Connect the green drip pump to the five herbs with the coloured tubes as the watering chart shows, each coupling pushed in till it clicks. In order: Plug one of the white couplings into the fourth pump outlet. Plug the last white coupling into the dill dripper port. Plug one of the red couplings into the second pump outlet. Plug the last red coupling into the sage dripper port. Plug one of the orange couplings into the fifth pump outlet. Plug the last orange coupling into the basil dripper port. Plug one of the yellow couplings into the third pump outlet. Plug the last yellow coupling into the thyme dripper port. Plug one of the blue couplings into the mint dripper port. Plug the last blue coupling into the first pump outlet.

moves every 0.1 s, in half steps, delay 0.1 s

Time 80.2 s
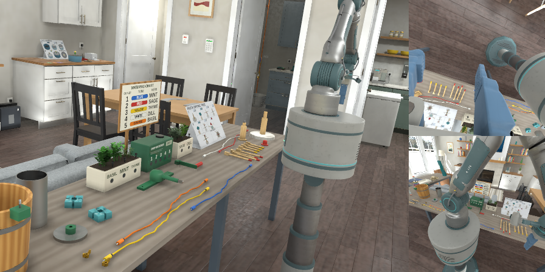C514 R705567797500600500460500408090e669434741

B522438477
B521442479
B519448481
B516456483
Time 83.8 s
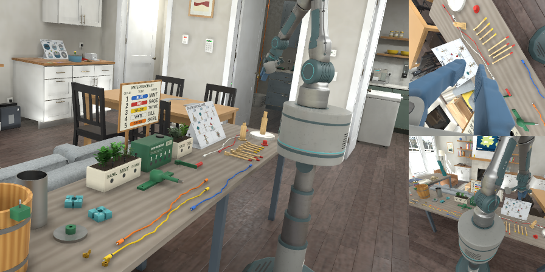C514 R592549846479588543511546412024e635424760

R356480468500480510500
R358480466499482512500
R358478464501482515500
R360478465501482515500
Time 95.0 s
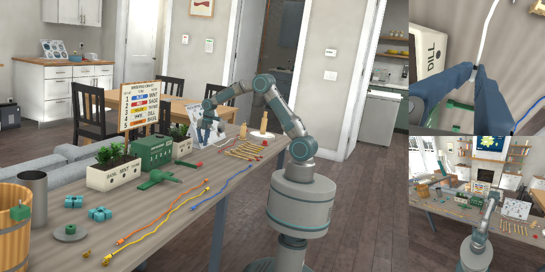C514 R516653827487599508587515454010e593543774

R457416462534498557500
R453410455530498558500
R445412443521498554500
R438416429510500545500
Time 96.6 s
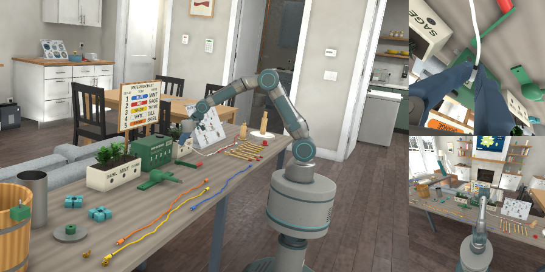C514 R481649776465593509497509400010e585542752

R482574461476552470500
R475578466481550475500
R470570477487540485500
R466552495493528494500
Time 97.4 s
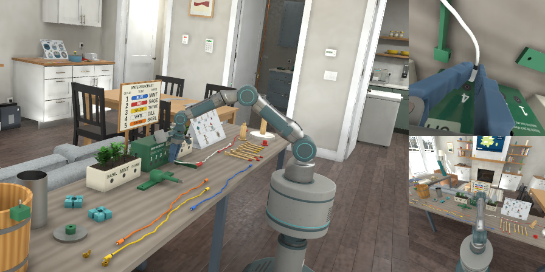C514 R472669769486599503457497410010e565562752

R502496502500500500500
hold
hold
R502496498500502500500
hold
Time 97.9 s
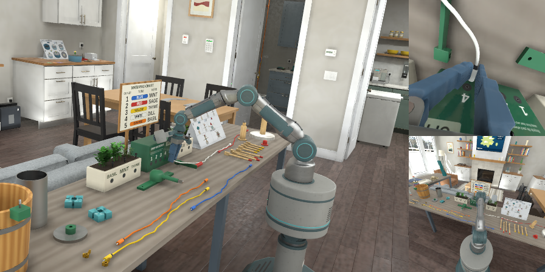C514 R472669769486599503457497410010e565563752

hold
hold
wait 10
R499496506498504498500
R493496511497506495500
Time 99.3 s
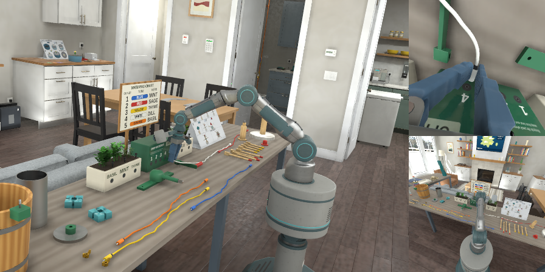C514 R472669769486599504456497410010e564563752

R489496512497506495500
R488498510
R490498508
R490498506500500502500
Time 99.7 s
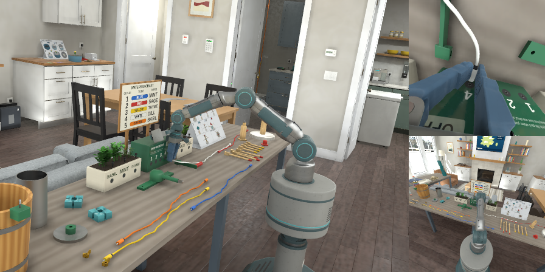C514 R469669771489599502453497412010e562567753

R490498508
R488496510
R485496511
R483496513
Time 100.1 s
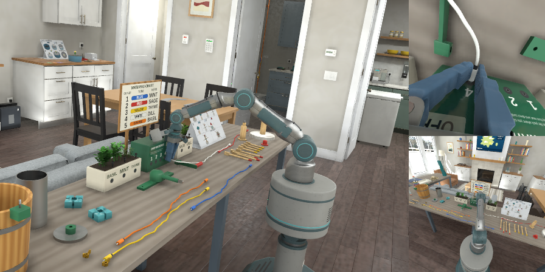C514 R467669772489599502453497412010e561569754

hold
hold
R499498504
R506498501
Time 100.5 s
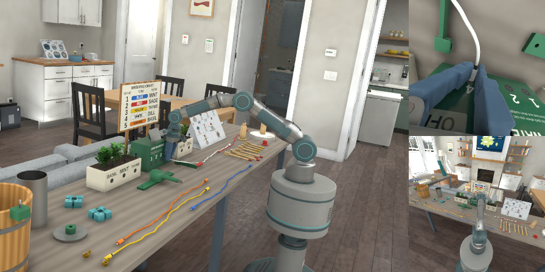C514 R466668772489599502453497412009e560570754

R506498499
hold
hold
R506498501500500500514
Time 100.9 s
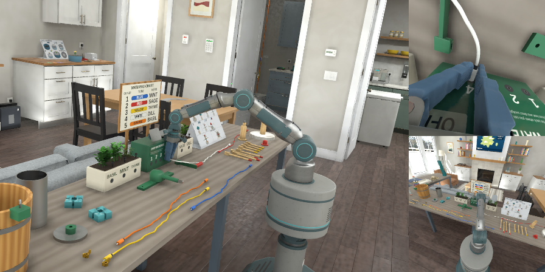C514 R466669772488599502454496411009e561569754

hold
hold
hold
R510488502500502500500
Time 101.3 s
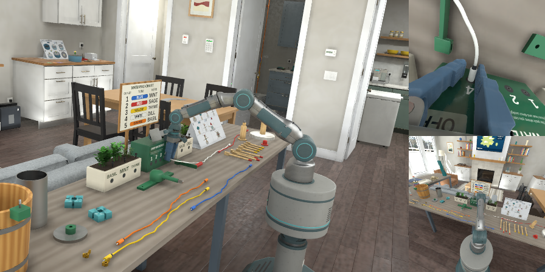C514 R467669772488599502454497411024e561569754

R520468504
R534444522500506502500
R550426550500514508500
R559424575502522517500
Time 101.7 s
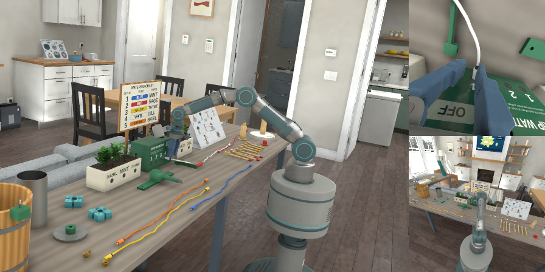C514 R473660777486599503450495414024e568560756

R562434590505526526500
R560446597507528532500
R561454604508530537500
R560458606510532537500
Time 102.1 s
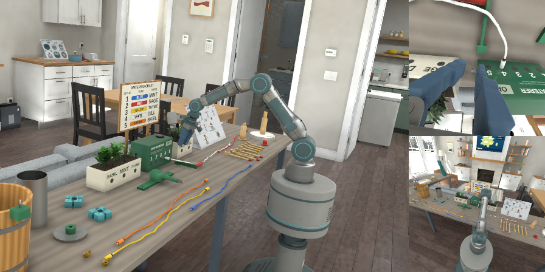C514 R485648796466593511436485425024e586543760

R562462608510532537500
R564468609511532533500
R568474609508534528500
R570478610505534522500
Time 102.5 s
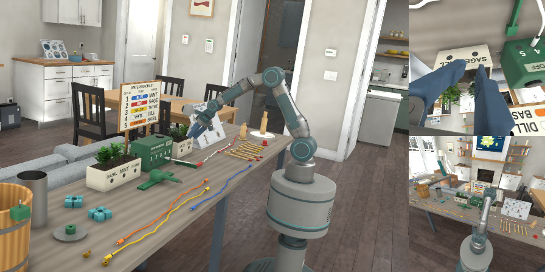C514 R498642819449581527425472440024e600535764

R573482613500534516500
R575488613497534512500
R577494614496536507500
R580500612495536505500
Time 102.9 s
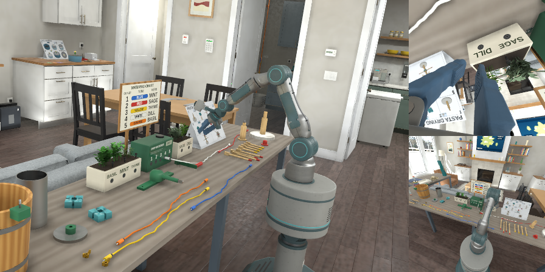C514 R513640842449577539415464461024e607534769

R581506612493536503500
R582512610488534499500
R582518609485534495500
R583522605480534489500
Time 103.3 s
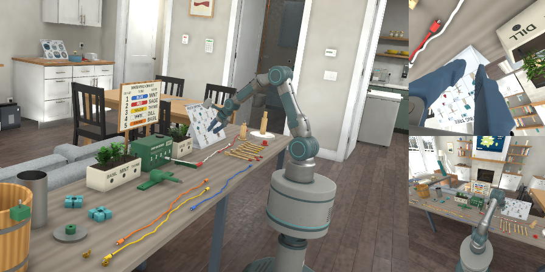C514 R532643867461581543408462489024e609536779

R582528600473534484500
R579532596467532482500
R578538591463528482500
R575542588463526483500
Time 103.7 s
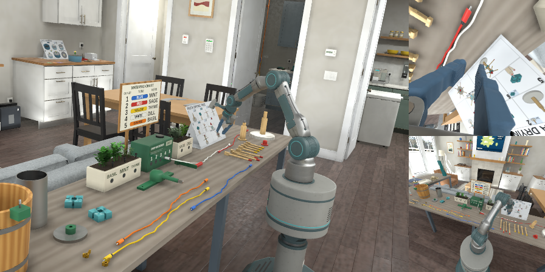C514 R547649885477593530405472515024e608546795

R573548588462524487500
R568554583467522491500
R563562577475520494500
R548562562484516497500
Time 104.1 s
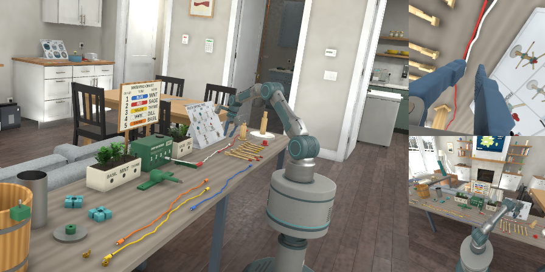C514 R561661903487599509408485535024e608567816

R528558539492510498500
R511538517
R503516505502502500500
hold
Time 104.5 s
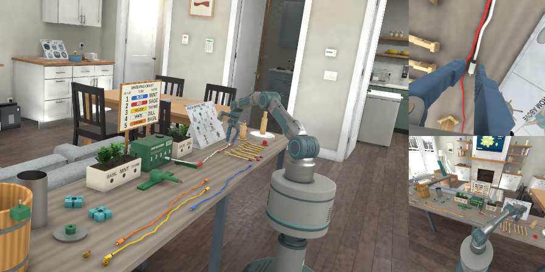C514 R565670909488599505409487540024e609577822

hold
hold
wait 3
R499494496
hold
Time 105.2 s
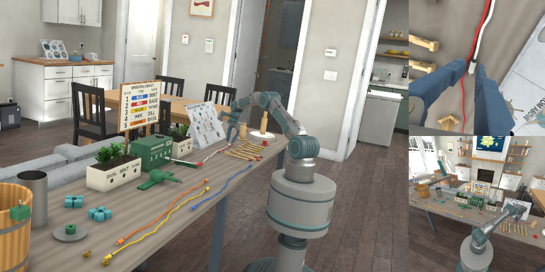C514 R565670909488599506410487541024e609577822

hold
hold
R502512498500498500494
R502524498500496500500
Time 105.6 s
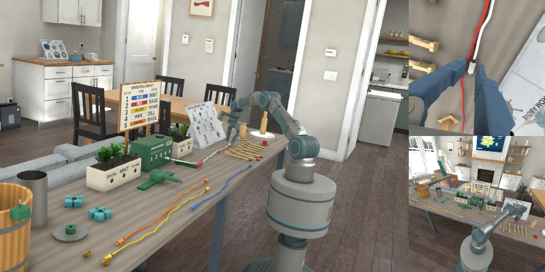C514 R565670909488599506409487540024e609577822

R502530498500496500500
R500524498
R498518498
R498514498
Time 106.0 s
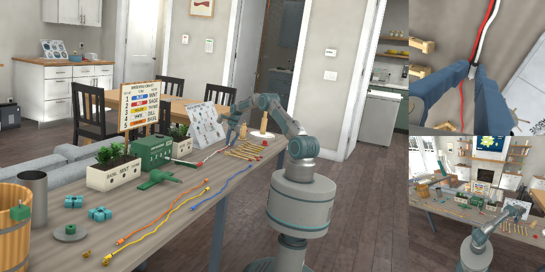C514 R565676909488599505409487539018e608580823

R498510498
R500506498
hold
hold
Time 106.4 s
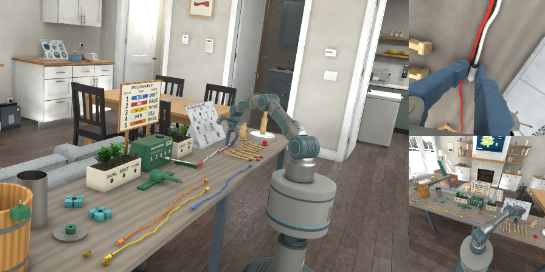C514 R564677909488599505409487539017e608581824

hold
hold
R500488498500500500507
R503472497
R505458497
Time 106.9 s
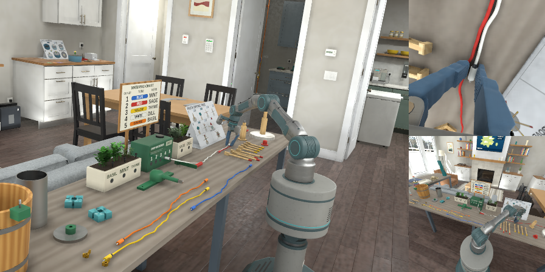C514 R564676909489599505409488539023e608580823

R507452495
R505454495
R505462495
R503476497
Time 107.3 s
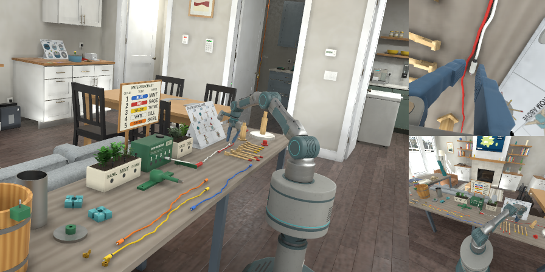C514 R565668909488599505409487539024e609576821

hold
hold
hold
hold
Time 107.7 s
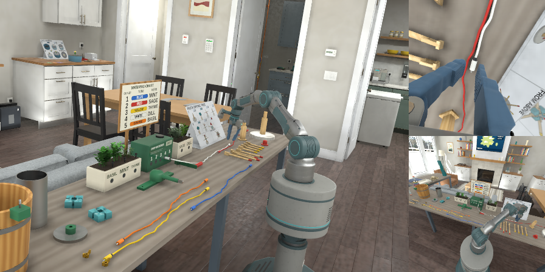C514 R566666909488599505409487539024e609575821

R498504516503500505496
R496514536506500510500
R496522546508500512500
R494520546508500512500
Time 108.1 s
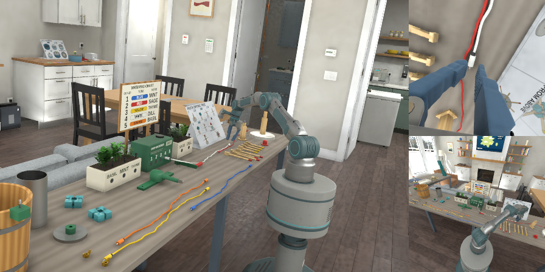C514 R565669915483598508409482538020e610581824

R494518544508500512500
R495520540508500512500
R494520525
R493520511503500503500
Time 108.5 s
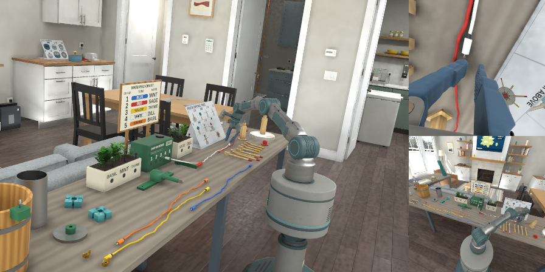C514 R564674923477596512411474537020e611589829

R493516503
R497514497
R505506495
R516500491
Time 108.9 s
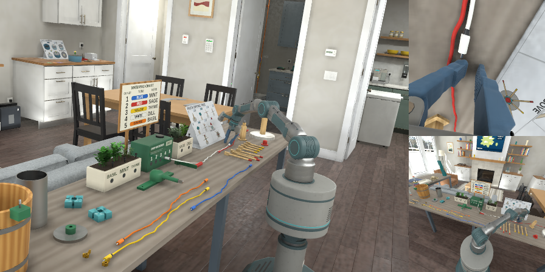C514 R563677924476596513411473537020e611591829

R521496488
R523496489
R521498490
R519498490
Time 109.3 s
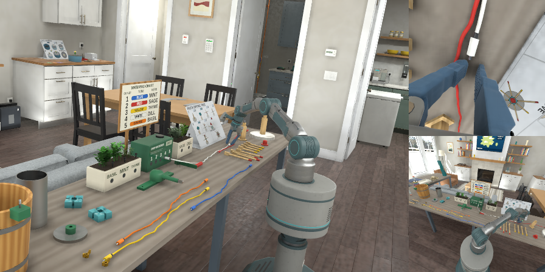C514 R567677922476596513411473537020e613587828

R511498488
R503496486
R496496483
R493498478
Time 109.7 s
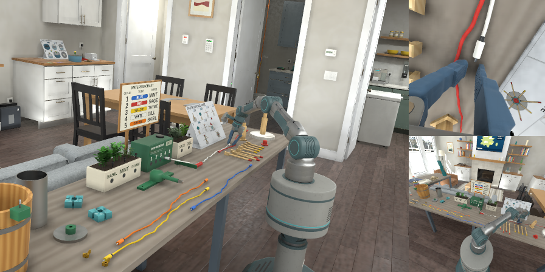C514 R568677920476596513411473537020e613583827

R490498473
R489498469
R489498467
R489498469
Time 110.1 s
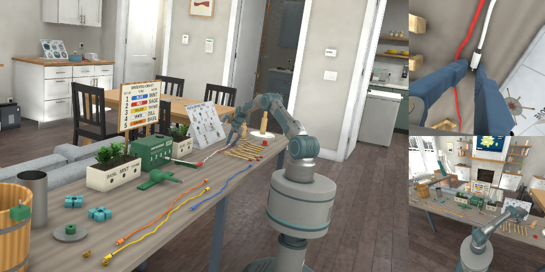C514 R566677915477596513411473537020e612578824

R487498468
R489498469
R493500478
R500504490
